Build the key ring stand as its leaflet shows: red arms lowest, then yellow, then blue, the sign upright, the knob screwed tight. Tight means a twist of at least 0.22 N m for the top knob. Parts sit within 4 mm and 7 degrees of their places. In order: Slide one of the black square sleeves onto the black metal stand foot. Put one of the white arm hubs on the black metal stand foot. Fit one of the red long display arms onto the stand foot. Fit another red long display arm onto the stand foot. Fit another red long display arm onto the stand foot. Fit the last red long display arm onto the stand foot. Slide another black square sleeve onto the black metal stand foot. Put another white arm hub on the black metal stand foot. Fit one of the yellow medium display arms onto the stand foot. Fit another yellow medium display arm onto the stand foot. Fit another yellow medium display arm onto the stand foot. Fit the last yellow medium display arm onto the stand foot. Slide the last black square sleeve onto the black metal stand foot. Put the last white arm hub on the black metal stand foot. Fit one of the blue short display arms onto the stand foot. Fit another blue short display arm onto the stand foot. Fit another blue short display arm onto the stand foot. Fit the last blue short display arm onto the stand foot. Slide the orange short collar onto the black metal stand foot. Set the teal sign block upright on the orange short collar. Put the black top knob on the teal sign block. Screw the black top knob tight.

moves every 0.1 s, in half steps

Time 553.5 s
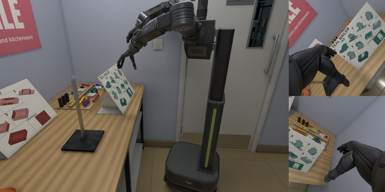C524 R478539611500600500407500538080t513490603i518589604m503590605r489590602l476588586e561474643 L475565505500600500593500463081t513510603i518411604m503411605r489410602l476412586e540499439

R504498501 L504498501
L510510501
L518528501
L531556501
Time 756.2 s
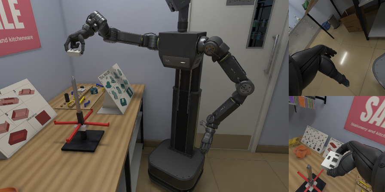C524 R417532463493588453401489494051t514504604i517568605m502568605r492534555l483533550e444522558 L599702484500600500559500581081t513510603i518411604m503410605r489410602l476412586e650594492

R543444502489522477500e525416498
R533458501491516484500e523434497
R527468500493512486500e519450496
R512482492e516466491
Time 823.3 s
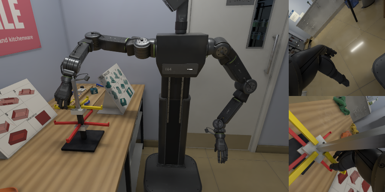C524 R404596438475594523490521403020t513519606i518552605m502552604r492534556l482533550e425528521 L616702465500600500509500600081t513510603i518411604m503410605r489410602l476412586e655594498

Rt500500498i502506500
Rt500502499m502503500
Rm502502501
Ri500501500
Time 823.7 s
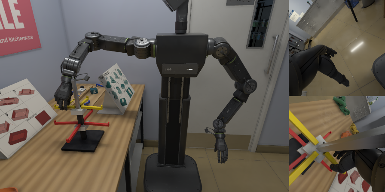C524 R404596438475594523490521403024t513520604i520556605m505557605r492534556l482533550e425528521 L616702465500600500509500600081t513510603i518411604m503410605r489410602l476412586e655594498

Rt500501500
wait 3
R504488498
R510472494
R512460492
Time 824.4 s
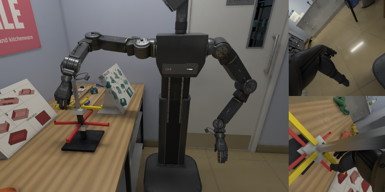C524 R405594438475594523490522403023t513521604i519557605m505557606r492534556l482533550e425528521 L616702465500600500509500600081t513510603i518411604m503410605r489410602l476412586e655594498

R512456492502502500500
R508454496506508500500
R500448506510516500500
R484440526512524502500
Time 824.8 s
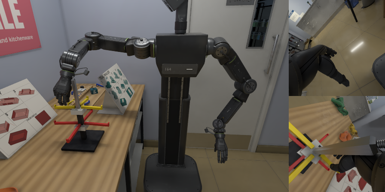C524 R406587437477594526488523404023t513521604i519557605m505557606r492534556l482533550e425527521 L615702465500600500509500600081t513510603i518411604m503410605r489410602l476412586e655594498

R462432550512532500500
R446428576510538500500
R438430596508542500500e524460550
R434440610506544502500e534440558
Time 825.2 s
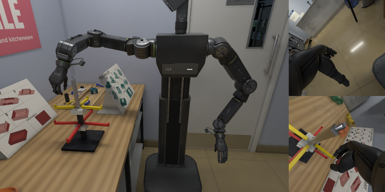C524 R398577447483592535470528409023t513521604i519557605m505557606r492534556l482533550e427524526 L615702465500600500509500600081t513510603i518411604m503410605r489410602l476412586e655594498

R434450618504544502500e542434562
R434464624502546504500e544446564
R436480628500546504500
R438496632498546504500
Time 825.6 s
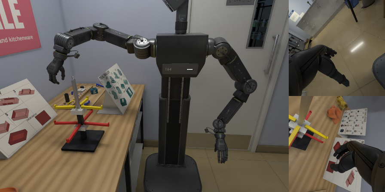C524 R388570467491592539448529420023t513521604i519557605m505557606r492534556l482533550e434515536 L616702465500600500509500600081t513510603i518411604m503410605r489410602l476412586e655594498

R440512634496546504500
R444526632496544504500
R448538630494544504500
R452550628494544504500
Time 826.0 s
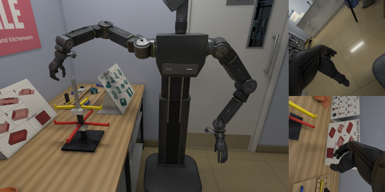C524 R379574488499593538429526435023t513521604i519557605m505557606r492534556l482533550e440513545 L616702465500600500509500600081t513510603i518411604m503410605r489410602l476412586e655594498

R454560624492544504500
R458570622492542504500
R460578618490542504500e514532530
R462584612490540504500e510538526
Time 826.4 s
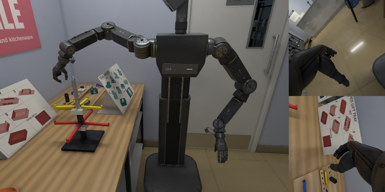C524 R373585508506594533415522452023t513521604i519557605m505557606r492534556l482533550e444516551 L616702465500600500509500600081t513510603i518411604m503410605r489410602l476412586e655594498

R462590608490540504500e504544520
R464596604488540504500e496554514
R464602598488540502500
R462604592486540502500
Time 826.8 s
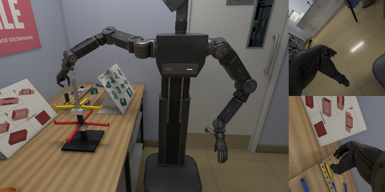C524 R367600525511596524406518471023t513521604i519557605m505557606r492534556l482533550e444524554 L616702465500600500509500600081t513510603i518411604m503410605r489410602l476412586e655594498

R460604582486538502500
R460598570486536502500
R460588558486532502500
R464572542488526502500e486582482
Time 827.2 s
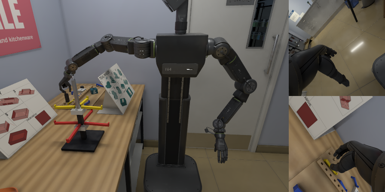C524 R361616537515598513402517489023t513521604i519557605m505557606r492534556l482533550e441536552 L615702465500600500509500600081t513510603i518411604m503410605r489410602l476412586e655594498

R468554528490520502500e488570480
R478536516492514502500
hold
hold
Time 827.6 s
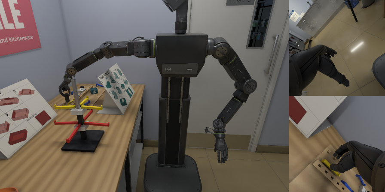C524 R356624541516599506401516498023t513521604i519557605m505557606r492534556l482533550e440545550 L615702465500600500509500600081t513510603i518411604m503410605r489410602l476412586e655594498

hold
R500498498
hold
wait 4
R504518502500502500500
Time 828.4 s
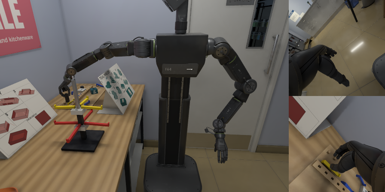C524 R356624541515599506401515498023t513521604i519557605m505557606r492534556l482533550e439546550 L616702465500600500509500600081t513510603i518411604m503410605r489410602l476412586e655594498

R506538504
R506558504
R506568502
R504564502
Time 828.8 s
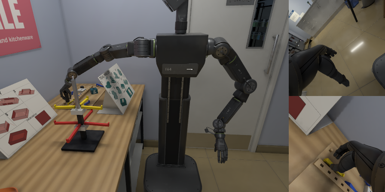C524 R357632542515599506401515499023t513521604i519557605m505557606r492534556l482533550e439551548 L616702465500600500509500600081t513510603i518411604m503410605r489410602l476412586e655594498

R504552500
R502532500
R502516498
hold
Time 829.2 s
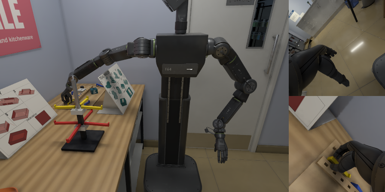C524 R357639542515599506401515499023t513521604i519557605m505557606r492534556l482533550e439556545 L615702465500600500509500600081t513510603i518411604m503410605r489410602l476412586e655594498

hold
hold
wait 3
Rt501508500i498493500m499490499
hold
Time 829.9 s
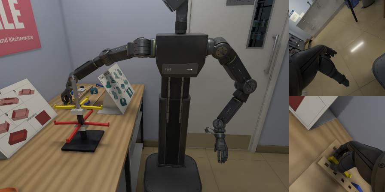C524 R357639542515599506401515499021t513522605i519556605m505556606r492534556l482533550e438556545 L616702465500600500509500600081t513510603i518411604m503410605r489410602l476412586e655594498

Ri499493500m499492500
Rt500505500i500495500
Rt500507499m499497500
Rt500509499i500495500m499496499
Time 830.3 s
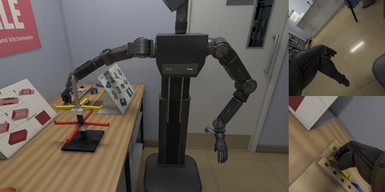C524 R357639542515599506401515499009t514527605i518550606m503549606r492534556l482533550e438556545 L616702465500600500509500600081t513510603i518411604m503410605r489410602l476412586e655594498

Rt500511497i499494499m499496498
Rt500512497i499492499m500495497
R502500500t500513495i499490497m501495496
Rt500513494i499490496m502494495
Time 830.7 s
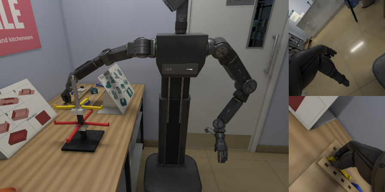C524 R357639542515599506401515499008t513529605i517549607m502548605r492534556l482533550e438556545 L616702465500600500509500600081t513510603i518411604m503410605r489410602l476412586e655594498

hold
hold
hold
hold
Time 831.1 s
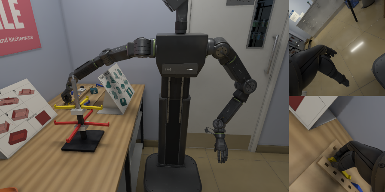C524 R357639542515599506401515499007t512528604i517548606m504548603r492534556l482533550e439556545 L616702465500600500509500600081t513510603i518411604m503410605r489410602l476412586e655594498

R502478498
R502454498
R502424494502502500500
R502404486504504500500
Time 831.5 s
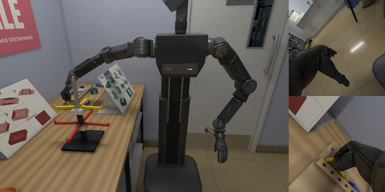C524 R357634542515599506401515499006t512529604i517548606m504547603r492534556l482533550e439552547 L615702465500600500509500600081t513510603i518411604m503410605r489410602l476412586e655594498

R504394466
R506394444504504498500e498424510
R508404418504502498500
R512414398504502500500
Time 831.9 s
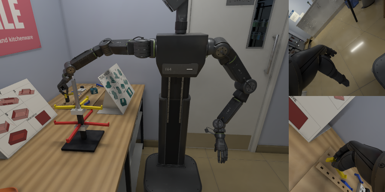C524 R357617535516598508401516502006t512529604i517548606m504547603r492534556l482533550e439539550 L616702465500600500509500600081t513510603i518411604m503410605r489410602l476412586e655594498

R516434378
R522452368502500502500
R526478362500498502500
R530500364500496502500
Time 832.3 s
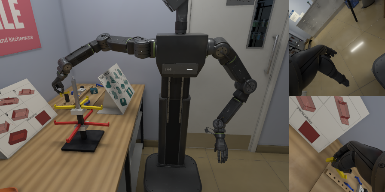C524 R359609515515598510401515502006t512529604i517548606m504547603r492534556l482533550e436532545 L616702465500600500509500600081t513510603i518411604m503410605r489410602l476412586e655594498

R532526372498496502500e470512454
R534548384498496504500
R532572400496496504500
R532588418496496504500
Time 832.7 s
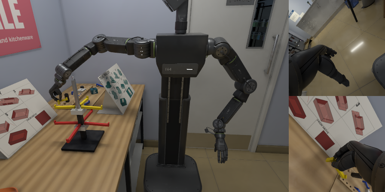C524 R364615496513599509401513500006t512529604i517548606m504547603r492534556l482533550e431534538 L616702465500600500509500600081t513510603i518411604m503410605r489410602l476412586e655594498

R528594438496496502500
R524590456496496502500
R518576472
R514558484
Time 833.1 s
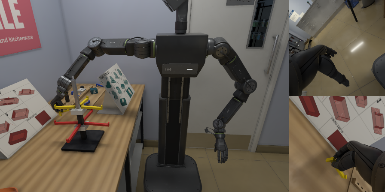C524 R367630487512599508401512498006t512529604i517548606m504547603r492534556l482533550e427538529 L615702465500600500509500600081t513510603i518411604m503410605r489410602l476412586e655594498

R508536492
hold
R504506498
hold
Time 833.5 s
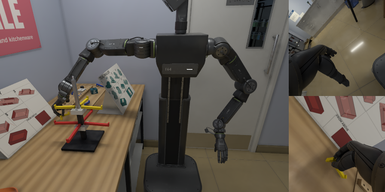C524 R368635486512599507401512498006t512529604i517548606m504547603r492534556l482533550e425539525 L616702465500600500509500600081t513510603i518411604m503410605r489410602l476412586e655594498

hold
hold
R502500500502500504500
R502502498506500508500
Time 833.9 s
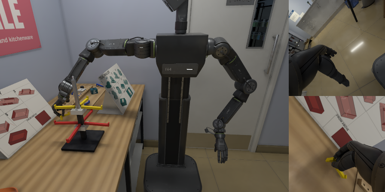C524 R368635486511599508401511498006t512529604i517548606m504547603r492534556l482533550e425539525 L616702465500600500509500600081t513510603i518411604m503410605r489410602l476412586e655594498

R504504498508500510500
R504504498510502512500
R504504498510502512500
R504504498512502512500
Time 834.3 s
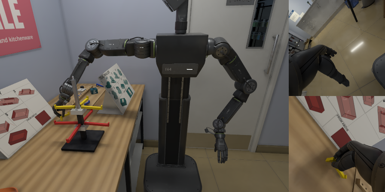C524 R368636486505599513400505499006t512529604i517548606m504547603r492534556l482533550e425539523 L616702465500600500509500600081t513510603i518411604m503410605r489410602l476412586e655594498

R504504498512500512500
R504504498512500512500
R504506498510500512500e492498474
R504506498510502512500
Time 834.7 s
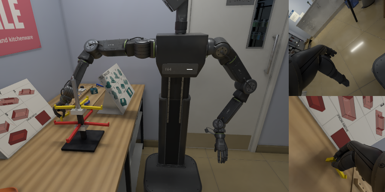C524 R368637486499598519400499499006t512529604i517548606m504547603r492534556l482533550e424539520 L615702465500600500509500600081t513510603i518411604m503410605r489410602l476412586e655594498

R504508498510502512500
R502510496510500512500
R502514498508500508500
R502518498506500506500
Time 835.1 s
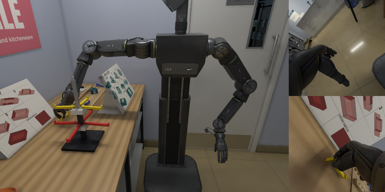C524 R368639486493597524400493500006t512529604i517549606m504547603r492534556l482533550e423540516 L616702465500600500509500600081t513510603i518411604m503410605r489410602l476412586e655594498

R502514500e494502474
Re496500480
hold
R504500500
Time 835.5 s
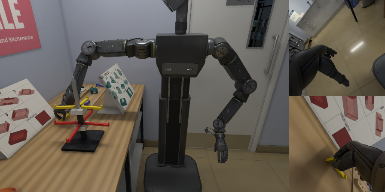C524 R368641486492596525400492500006t512529604i517549606m504547603r492534556l482533550e422540512 L616702465500600500509500600081t513510603i518411604m503410605r489410602l476412586e655594498

hold
hold
Rt500501501i500493498m499501502
Rt500501500i500498499m500500501
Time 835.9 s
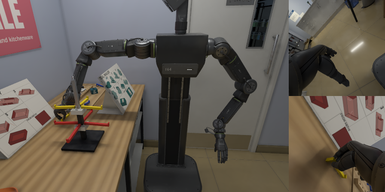C524 R369641486492596525400492500007t511527605i517548606m504547604r492534556l482533550e422540512 L616702465500600500509500600081t513510603i518411604m503410605r489410602l476412586e655594498

Rt500500499i500501500m500501500
Rt500500499i500502500m500501499
Rt500499499i499502500m500502499
R500496500t500498500i499502500m500503500
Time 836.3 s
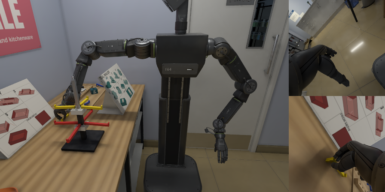C524 R369641486492596525400492500010t511526604i516551606m504549603r492534556l482533550e422540512 L615702465500600500509500600081t513510603i518411604m503410605r489410602l476412586e655594498

R500478500t501495500i499507500m500506501
R502460500i502507500m501506502
R502452502498500500500m501505501
R502454506494500500500i503502500m501503501
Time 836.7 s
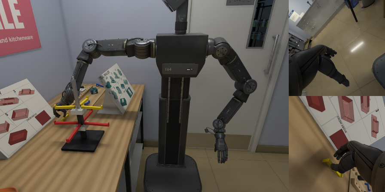C524 R368635486492597525400492500021t512522604i518557606m505555605r492534556l482533550e423538516 L616702465500600500509500600081t513510603i518411604m503410605r489410602l476412586e655594498

R500464512486500498500t500499501m501502501
R500474518478500496500
R500478524474500494500i501500499
R504478528474502490500m500501500
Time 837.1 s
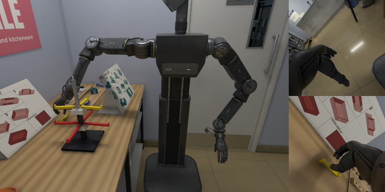C524 R368631488494599514400494500023t512521605i519557605m505557606r492534556l482533550e425535524 L615702465500600500509500600081t513510603i518411604m503410605r489410602l476412586e655594498

R504476528480504490500
R504476526486504490500
R504482518492502492500
R502488510
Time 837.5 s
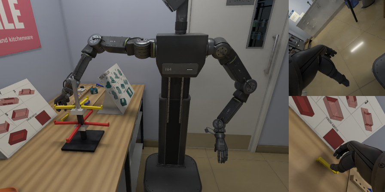C524 R369628492500600506400500502024t512521605i520557605m505557605r492534556l482533550e427533530 L616702465500600500509500600081t513510603i518411604m503410605r489410602l476412586e655594498

hold
hold
hold
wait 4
R502518500500496500500
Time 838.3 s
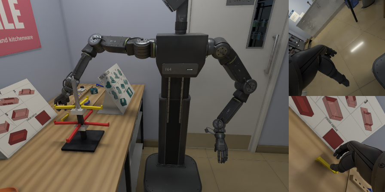C524 R369628492500600506400500502024t512521605i520557605m505557605r492534556l482533550e428532531 L616702465500600500509500600081t513510603i518411604m503410605r489410602l476412586e655594498

R502538498500492500500
R502560498500490500500
R502568498500490500500
R502564498
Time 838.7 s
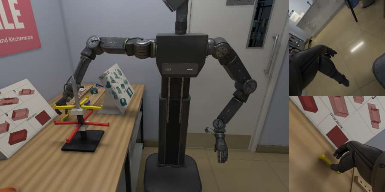C524 R369636492500600506400500498024t512521605i520557605m505557605r492534556l482533550e426535526 L616702465500600500509500600081t513510603i518411604m503410605r489410602l476412586e655594498

R502550500
R502530500
R502514500
hold
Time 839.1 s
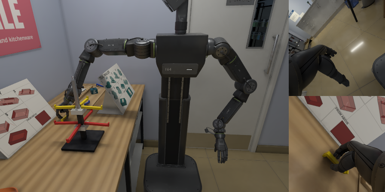C524 R369642492500600506400500496024t512521605i520557605m505557605r492534556l482533550e424538522 L615702465500600500509500600081t513510603i518411604m503410605r489410602l476412586e655594498

hold
hold
Rt501508500i498494501m498494500
Ri498493501m498491500
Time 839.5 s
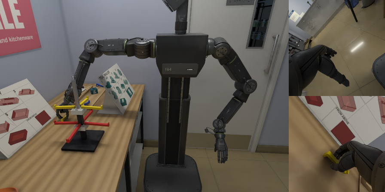C524 R369643492500600506400500496018t512524605i519555606m504555606r492534556l482533550e424538521 L616702465500600500509500600081t513510603i518411604m503410605r489410602l476412586e655594498

Rt501507500i498493500m499491500
Ri499494500
Rt500503499m500496499
Rt500505498i500496499m500495498
